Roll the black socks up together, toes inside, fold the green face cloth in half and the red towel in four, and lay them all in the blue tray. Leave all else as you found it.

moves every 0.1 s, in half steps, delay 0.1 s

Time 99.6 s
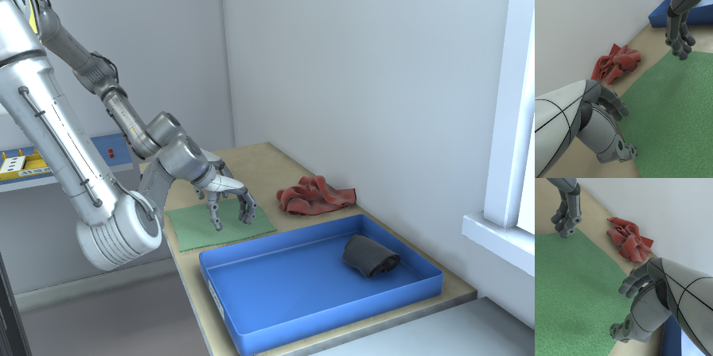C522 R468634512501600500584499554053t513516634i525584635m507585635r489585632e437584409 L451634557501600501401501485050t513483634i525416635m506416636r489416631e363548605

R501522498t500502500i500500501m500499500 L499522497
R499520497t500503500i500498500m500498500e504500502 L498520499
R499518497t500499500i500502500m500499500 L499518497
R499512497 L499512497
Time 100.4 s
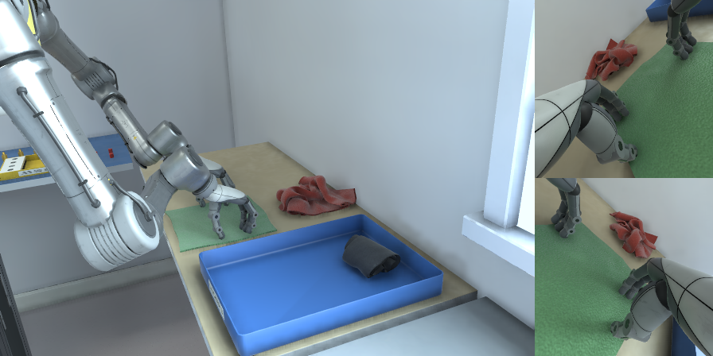C522 R469639512501600501584498554048t513519634i525583635m507583635r489584632e437584410 L452639557501600501401502485050t513483634i525416635m506417635r489416631e363552602

Rt500499500 Lm500499500
Rt500501500i500499500m500499500r500498500 Lt501497500i500502500m500501500r500502500
Rt501504500i500495500m500496500r500494500 Lt501494500i500505500m500504500r500505500
hold
Ri500495500m500496500r500494499 Li500505500m500504501r500505500
Rt501504500i500495500m500496500r500494499 Lt501495500i500505500m500504501r500505500
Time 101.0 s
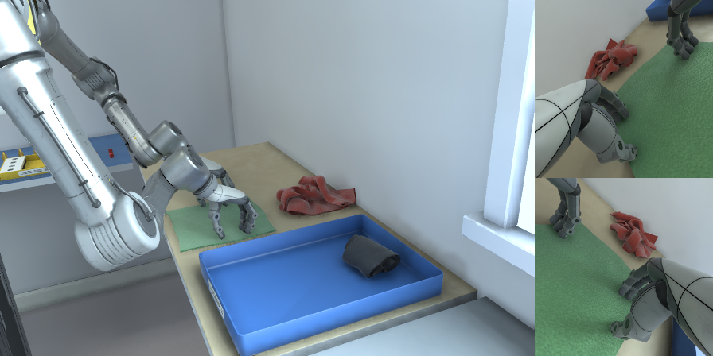C522 R469639512501600501584498554045t513519634i525580635m507580635r489579632e437584410 L452639557501600501401501485046t513482634i525420635m506420635r489420631e363552602

Rt501504500i500495500m500496500r500494500 Lt501495500i500505500m500504500r500505500
Rt501505500i500495500m500496500 Lt501494500i500505500m500505500r500505500
Ri500495500m500496501r500496500 Li500505500m500505500r500505500
Rt501505500i500495500m500496501r500495500 Lt501494500i500506500m500504500r500505500
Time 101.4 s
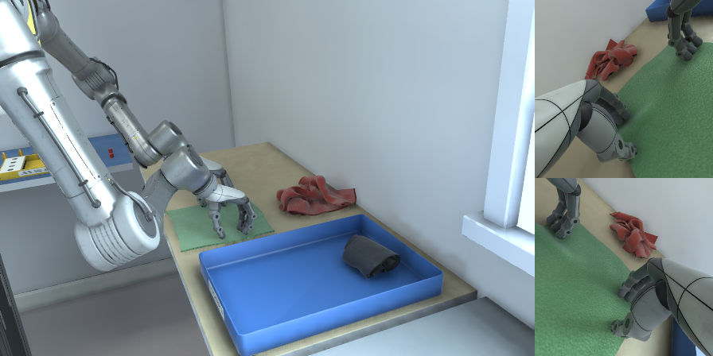C522 R469639512501600501584498554039t514521634i525575635m507576635r489573631e437584410 L452639556501600501401501485039t514480634i525425636m506425635r489426631e363552602

Rt501505500i500495500m500496500r500495500 Lt501493500i500506500m500505500r500505500
Rt501505500i500494500m500495500r500495500 Lt501493500i500506500r500505500
Rt501505500i500494500m500495500r500495500 Lt501492499i500507499m500504500r500505500
Rt501506500i500494500m500495500r500495500 Lt501492499i500507499m500504500r500505500
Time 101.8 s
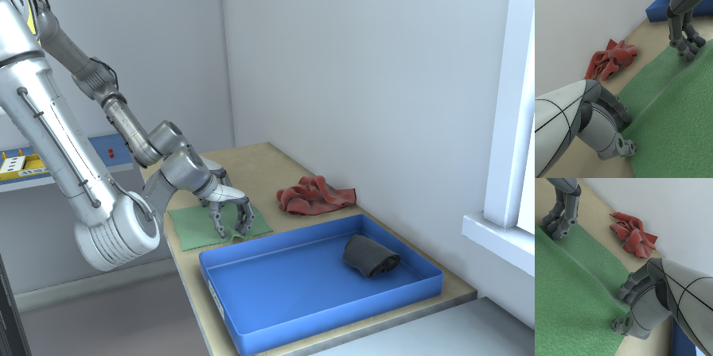C522 R469639512501600501584498554030t514524634i525569636m507571635r489567631e437584410 L452639556501600500401501485029t514476635i525431636m506431635r489433631e363552602

Rt501506500i500494500m500495500r500495500 Lt501493500i500506500m500504501r500505500
Rt501506500i500493500m500495500r500495500 Li500505500m500504500r500505500
Rt501506500i500493499m500495500r500495500 Lt501495500i500506500m500504500r500505500
Rt501506500i500493499m500495500r500495500 L496508500500500500500t501493500i499507500m500505500r500505500
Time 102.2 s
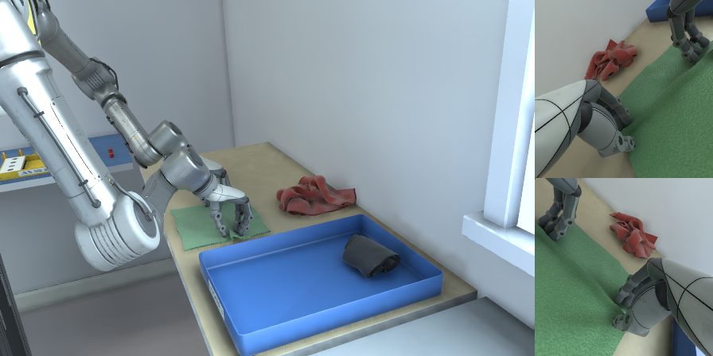C522 R469639512501600501584498554019t515529634i525563636m507565635r489560632e437584410 L452639556502600500401502485018t515470635i525437636m506435635r489439631e363552602

Rt501506500i500493500m500495500r500494500 Lt501492499i499507499r500505500
Rt501506500m500495500r500494500 Lt501493500i499508499m500505500r500505500
Rt501507500i499494499m499495500 Lt501493500i500507498m500505500r500505500
Rt501505500m499494500 Lt501496500m500505500
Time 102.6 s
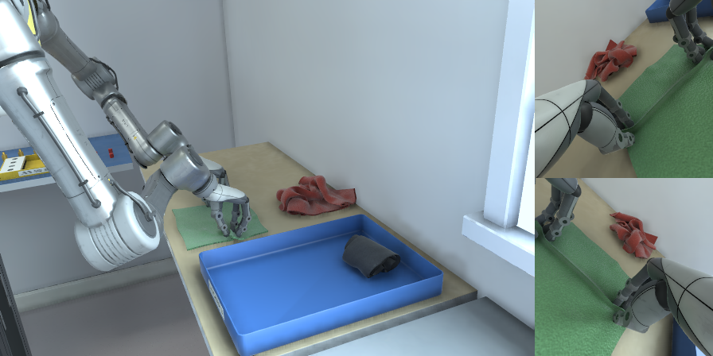C522 R469639512501600501584498554008t516534635i526555636m507560636r489553632e437584410 L452639556502600500401502485007t516465635i525443636m506440635r489445632e363552602

Rt501503499m500494499 L497510501t500498499m500505500
Rt501510497i499496498m500497498 Lt501490498i498503499m500502499
Rt503522493i497490496m499494496 Lt503479494i497508497m500505498
Rt504532489i496485494m499492496 Lt504468488i496514494m499507496
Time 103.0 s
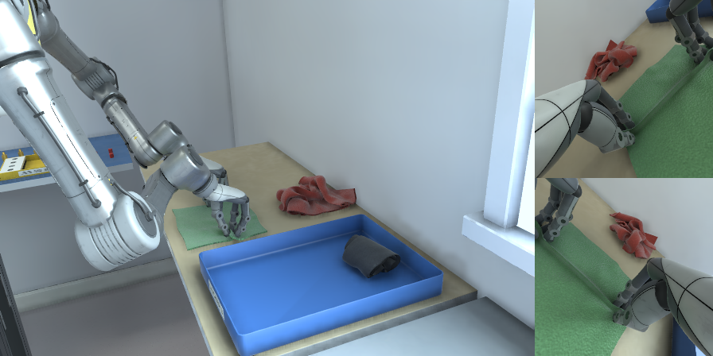C522 R469639512501600501584498554005t516534635i525553635m507557636r489551632e437584410 L452639556502600500401502485004t516465635i525446635m507443636r489448632e363552602

Rt504533487i495483492m499490495 Lt504467486i496517492m499509495
Rt504532487 L495508502t504468486
R500500496t504532487i494485493 L497500501t504469487i496516493
R499490497t504532487 L497490501t504469487
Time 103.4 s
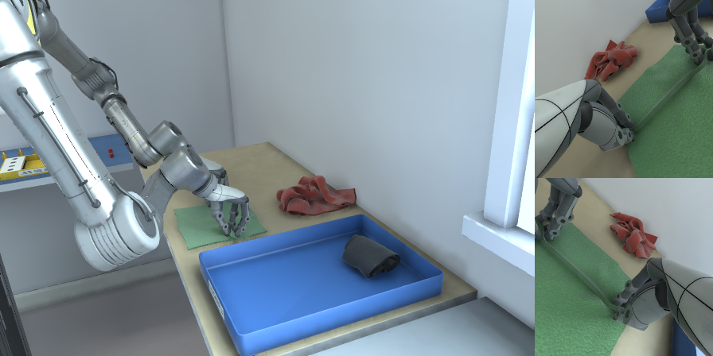C522 R468639512501600501584498554002t516537635i527552635m506558636r489551632e437584410 L452639556502600500401502485001t517461635i524446635m507442635r489448632e363553602

R498470499t504531487 L498470499t504469487e504482512
R497452501t504531487 L498452495t504469487i497518492m499509496e508472518
R497444501t504531487i495483492 L499444493t504469487e508470518
R497448501t504531487 L501446492t504469487e508474516
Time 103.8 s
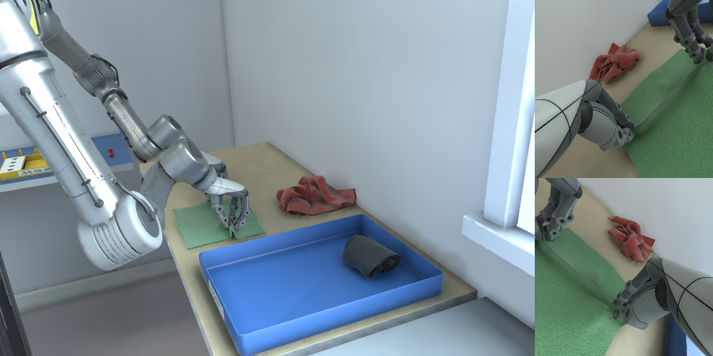C522 R468634512501600501584498554001t517539635i525554636m506558636r489551632e438584410 L452634556502600500401502485000t517461635i524446636m506443635r489449632e363549604

R497460501t504531487 L500458494t504468486m500511495e508480512
R498474499t504531487 L500474496t504468487e506486507
R498486499t504531487 L500486496t504468487e506492502
Rt504530487i495482492 Lt504468487
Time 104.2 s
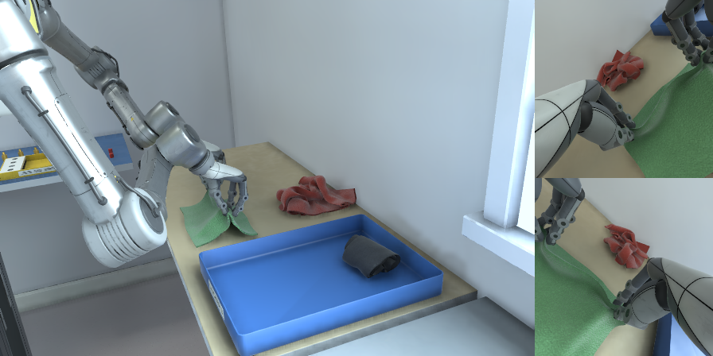C522 R468625513501600501584498554001t517539635i525554636m506558636r489551632e439583411 L452625555502600500401502485000t517461635i527447635m507442636r489449632e364545607

Rt504530487 Lt504468486
Rt504531487 Lt504468486
Rt504531487 Lt504468486
Rt504531487m500489495 Lt504468486
Rt504531487 Lt504468486
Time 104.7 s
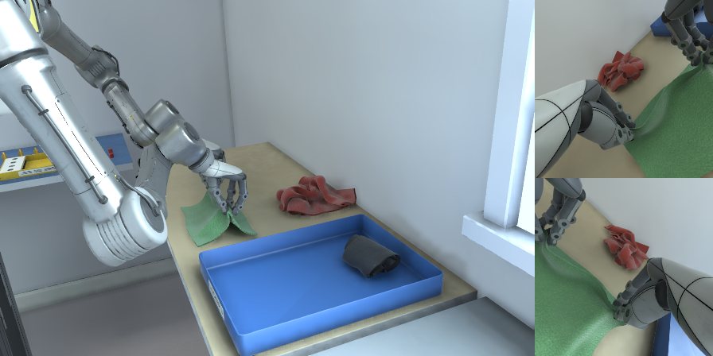C522 R468624513501600501584498554001t516538635i525553635m506558636r489551632e440583411 L452624555502600500401502485000t517460635i527447636m507442636r489449632e364544607

Rt504531487 L500500496t504468486
Rt504531487 Lt504468486
Rt504531487 Lt504468486
Rt504531487 Lt504468486
Rt504531487 Lt504468486
R499492497t504531487 L501490498t504468486
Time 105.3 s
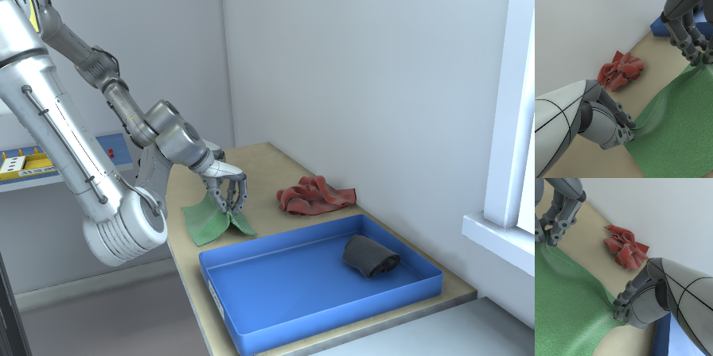C522 R468624513501600501584498554001t516538635i525553635m507558636r489551632e440583411 L452625555502600500401502485000t517460635i527447636m507442636r489449632e364545607

R502478496t504532487 L502476496501498498500t504468486
R505454493501502498500t504532487 L502454494501494498500t504468486
R506430490502504496500t504532487e517494505 L504430491501492498500t504468486
R511414485502506496500t504532487e524490505 L511416485502492496500t504468486
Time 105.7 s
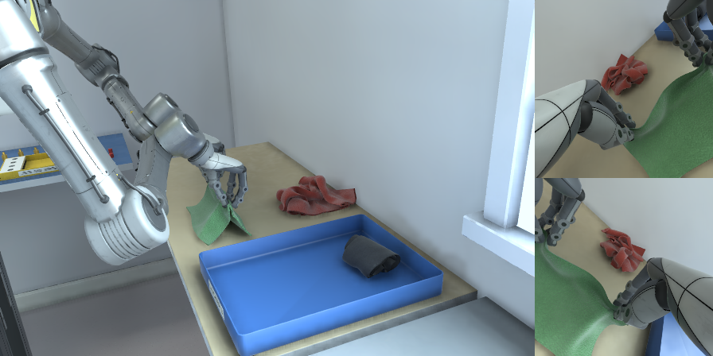C522 R469617513502600501585497553001t517539635i525553635m507558636r489551632e440583411 L453618555503600500402503482000t517460635i527447636m507442636r489449632e364543608

R520410478502506496500t504532487e527488502 L521410476502492496500t504468486
R533418466501504498500t504532487m498488495e532484491 L534416464501494498500t504468486
R550430451t504532486e537480474 L548428451500496500500t504468486
R562446439500502500500t504532486e537476457 L562446439t504468486
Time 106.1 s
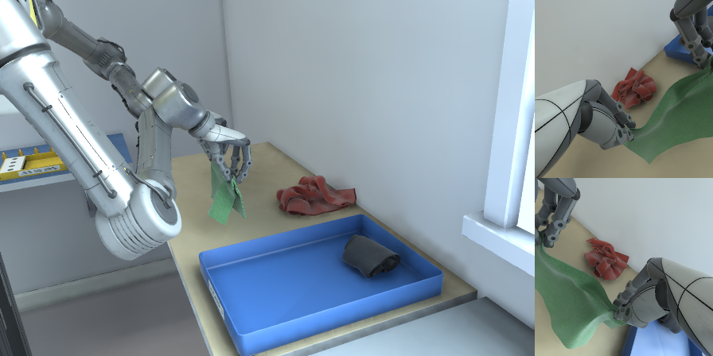C522 R474599507504600503586495550001t517539635i525554635m507558637r489551632e446580410 L459600549505600501403505477000t517460635i527447636m507442636r489449632e371539609

R569460431t504532486e536472443 L570460429t504468486
R575474427t504532486m500489494 L574474424t504468486
R576486425t504532486 L576486425t504468486e599516443
R577494423t504532486 L577492423501500498500t504468486e595512437
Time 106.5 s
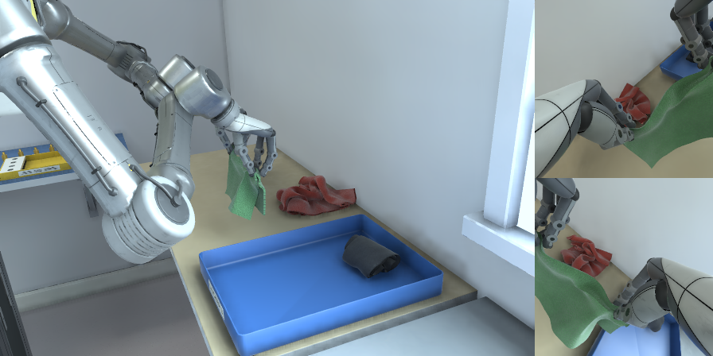C522 R490592493504600503587495549000t517539635i525554635m506557637r489551632e453575399 L474593535504600501403504476000t517460635i527447636m507442636r489449632e391542601

R579496424t504532486 L577496423t504468486e589510431
R579498422t504532486 L577498423t504468486e584508426
R577498423t504532486 L577498423t504468486e579506424
R579498424t504532486 L576496425t504468486e573502422
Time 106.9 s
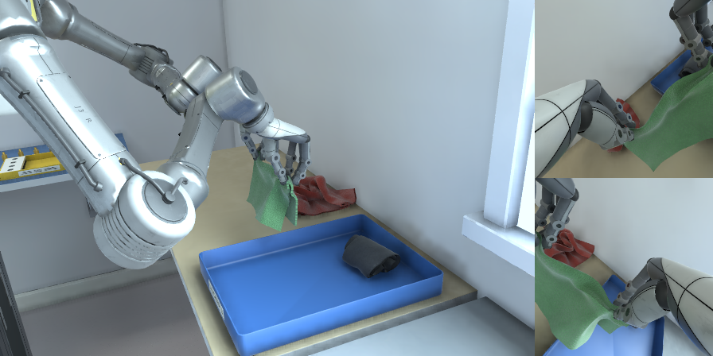C522 R508592477504600502587496550000t517539635i525554635m507557637r489551632e456567383 L492592518504600501403504476000t517460635i527447636m507442636r489449632e411544587

R578498426t504532486 L578496426t504468486e569498420
R575502427t504532486 L577502428t504468486e564494418
R575506427t504532486 L575506427t504468486e557494413
R575512427t504532486 L575512429t504468486e551494408
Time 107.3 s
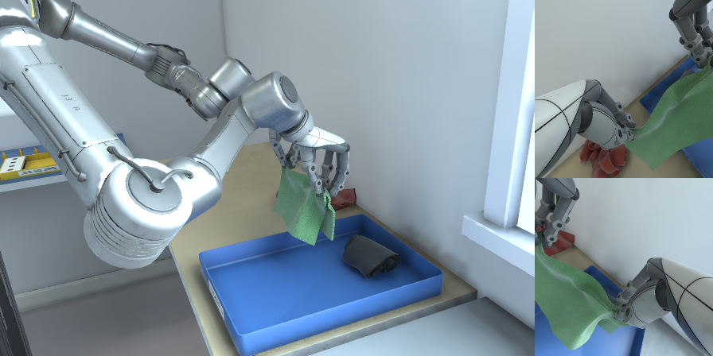C522 R526593461504600503587496550000t517539635i525554635m507557637r489551632e459559371 L509593502504600502403504476000t517460635i527447636m507442636r489449632e427544570

R572522430t504532486 L571522432t504468486e543498405
R564532438502500496500t504532486 L564534440500500496500t504468486e533502410
R551542450502500494500t504532486 L550542451500500494500t504468486e517508421
R528550464503500493500t504532486 L527550466499500491500t504468486e504518439
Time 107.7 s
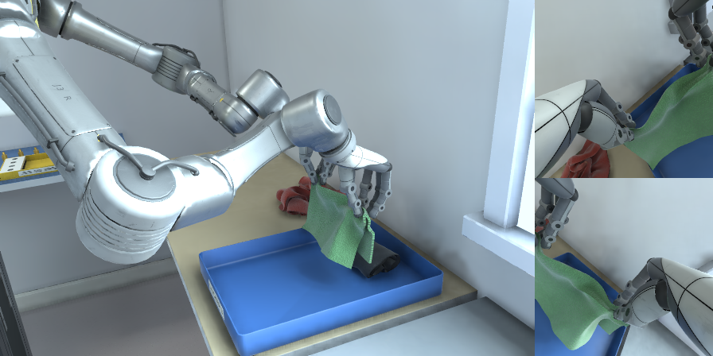C522 R542599446505600503587494550000t517539635i525554635m507557637r489551632e460553365 L525599488504600502403505476000t517460635i527447636m507442636r489449632e437543550

R500556478504500491500t504532486 L502556479501500487500t504468486e490528461
R477558486505500489500t504532486 L479558487502500486500t504468486
R462556487505502489500t504532486 L461556489502500486500t504468486
R452550485505500489500t504532486 L451554487501500487500t504468486
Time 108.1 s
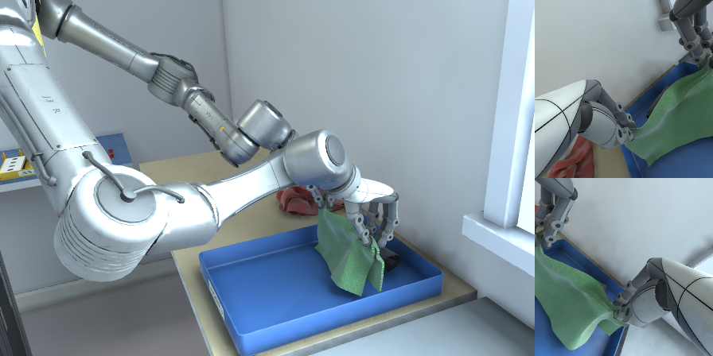C522 R542611441511599506586488549000t517539635i525554635m507557637r489551632e453557363 L525611482512599503404512476000t517460635i527447636m507442636r489449632e435548541

R445548482505500489500t504532486 L447550482503500488500t504468486
R443546481506500490500t504532486 L446546480503500488500t504468486e471536492
R441546480506500492500t504532486 L444544479502500490500t504468486e473532493
R441546480503500493500t504532486 L441544480501500492500t504468486
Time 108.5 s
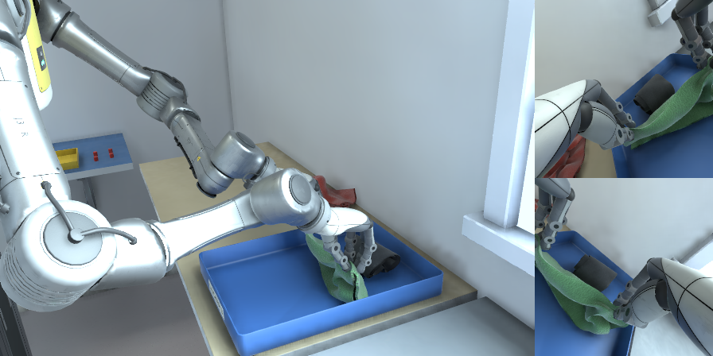C522 R531621437518598511585479549000t517539635i525554636m507558637r489551632e438565360 L515621478521598505405521477000t517460635i527447636m507442636r489449632e428557540

R443544481503500493500t504532486 L441544480500500494500t504468486
R445542482503500493500t504532486 L445542482500500494500t504468486
R451540482502500494500t504532486 L450542484502500496500t504468486
R460534486502500496500t504532486 L461534489502500496500t504468486e484516487
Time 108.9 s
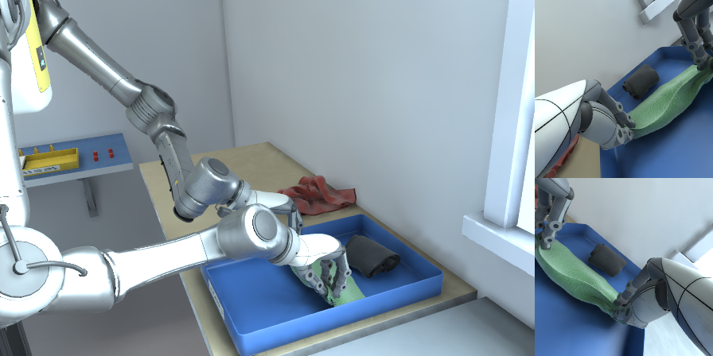C522 R520631432523597513584474548000t517539635i525554636m507558637r489551632e422572360 L503631474526596506406526477000t517460635i527447636m507442636r489449632e421565538

R473524491t504532486 L475524492t504468486
R484514496t504532486 L484514496t504468486
Rt504532486 Lt504468486
R497500501t504532486 Lt504468486
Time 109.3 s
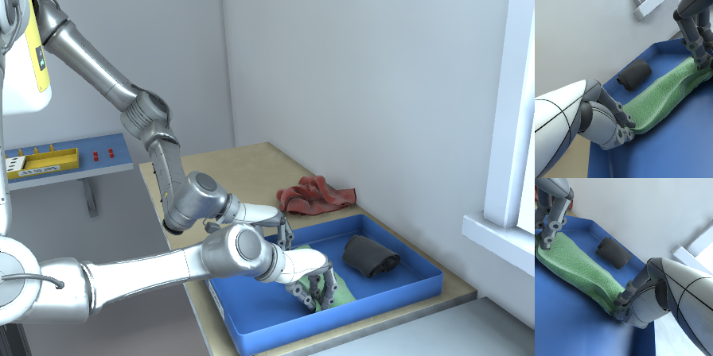C522 R515636430524596513583473548000t517539635i525554636m507558637r489551632e414574361 L498636472527596507407528477000t517460635i527447636m507442636r489449632e418568536

Rt504532486 Lt504468486
Rt504532486 Lt504468486
Rt504532486 Lt504468486
R497498503t504532486 Lt504468486
R496498505t504532486 L497498503t504468486
Rt504532486 L496498505t504468486
Rt504532486 Lt504468486
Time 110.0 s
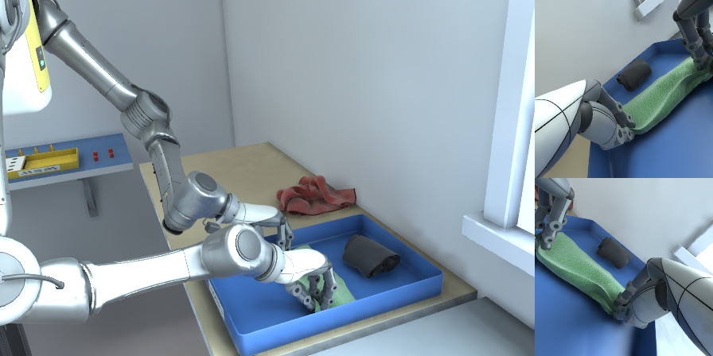C522 R515636430524596513584473548000t517539635i525554636m507558637r489551632e414574361 L498636472527596507407527477000t517460635i527447636m507442636r489449632e418568536

Rt504532486 Lt504468486
Rt504532486 Lt504468486
Rt504531487 Lt504469487
Rt502521491i498492496m499496496r500507501 Lt502479492i496507497m499504497r500493501
Rt499500497i501512501m500511498r500515501 Lt499500498i498490501m500490499r500486501
Rt498485499i500522500m500521500r500528502 Lt497515499i499477500m500486499r500476500
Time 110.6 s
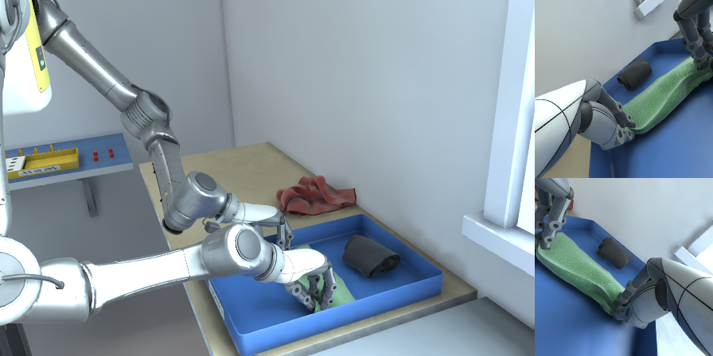C522 R515636431524596513584473548001t517539635i525555636m507558637r489553632e414574361 L498636472527596507407527477000t517460635i527446636m507441636r489447632e417568536

Rt497481500i500522499m500519500r500518499 Lt497519499i500478500m500483499r500482499
Ri499516499 Lt497517500i499483498m500487500r500490499
R497496501t499494500i499506499m500503499r500504498 L497496501t499506500i499494499m500493500r500494500
Ri500501500 Lr500496500
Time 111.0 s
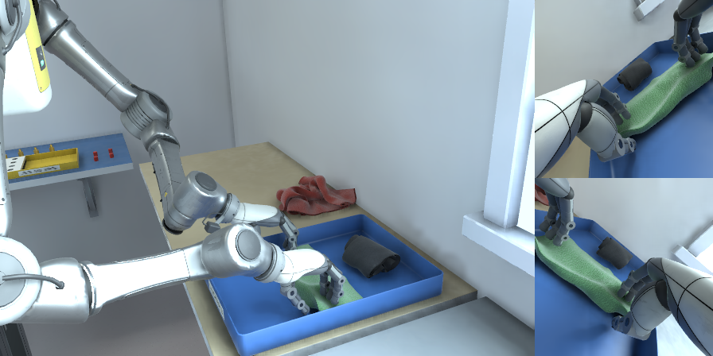C522 R515636431524596513584473548039t514523634i525578635m507579636r489576632e414574361 L498636473527596507407527477037t514477634i525422636m507423635r489425631e417568536

Ri500499500m500499500
Li500501500
R497496501 L499496502
R497492501 L497492501
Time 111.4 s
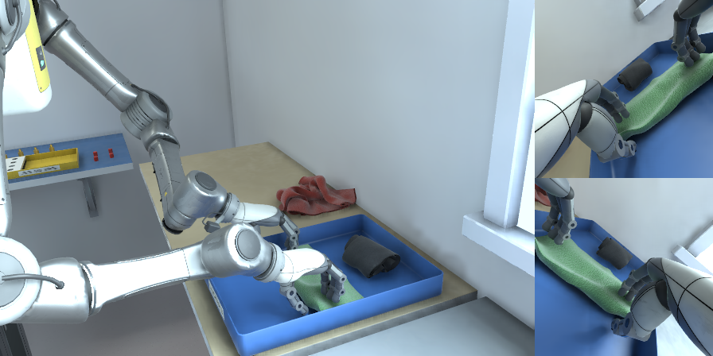C522 R515636431524596513584473548040t514522634i525579635m507579635r489580631e414574361 L498636473527596507407527477040t514478634i525421635m507421635r489421631e417568536

R497486501 L497488501
R497472503499500502500 L497472503499500502500
R496456505498500504500 L497456507498500506500
R498436514497500507500 L502440520499500508500e518476535
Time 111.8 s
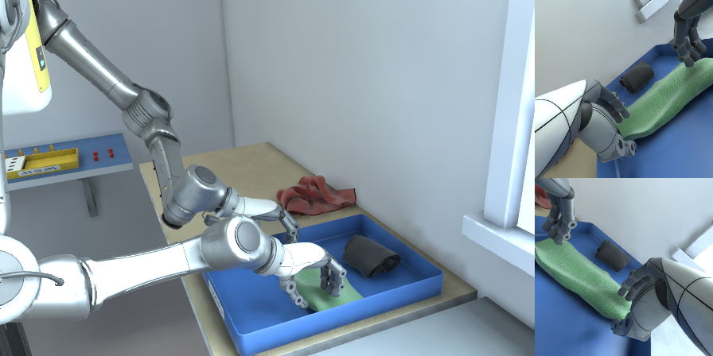C522 R515631431523596513584474548040t514522634i525579635m507579635r489580631e414573359 L498631473526596506406526477040t514478634i525421635m507421635r489421631e418567538

R498426525494500510500 L511432537497502512500e523468548
R500430541493500512500 L519436560497500514500e521464560
R501442555492502514500 L525448577498500514500e517462565
R503456566493504512500 L528464589497500512500e509464567
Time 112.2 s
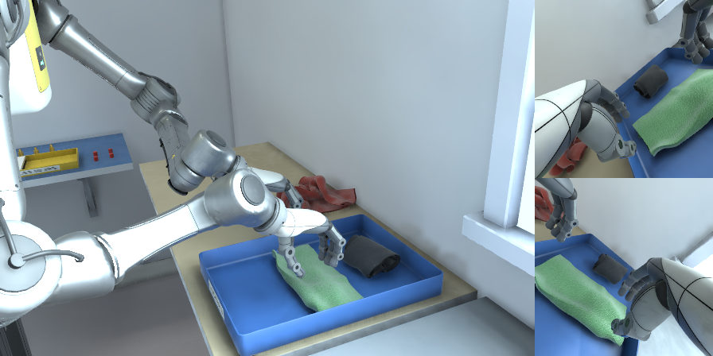C522 R514618437516598509586482548040t514522634i525579635m507579635r489580631e424568356 L501618482517598504404517477040t514477634i525421635m507421635r489421631e421562548

R503472572495506511500 L529480594497500512500e504466564
R500484578496508509500 L527492598498500510500e496470561
R498490579495508507500 L528496600499500508500e494470556
R498494579497508507500 L528498600499500508500e493470553
